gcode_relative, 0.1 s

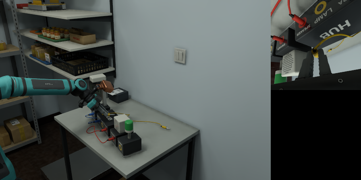R 593 -167 144, 39 -54 -74, 81 59 -1, 12. Base. Camera -305 -1092 816, 73 57 -38, 61 -79 -2

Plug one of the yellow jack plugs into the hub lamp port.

G91 G1 X-14.3 Y13.0 Z-7.5 A-0.1 B0.0 C4.4 S0.0
